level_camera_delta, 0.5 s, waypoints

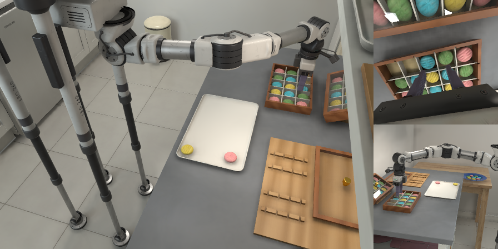R 427 702 951, 1 100 0, -30 0 -95, 49. Base. Camera 758, -1 69 72, 100 2 0

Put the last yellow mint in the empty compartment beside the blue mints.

R336495391500500500499
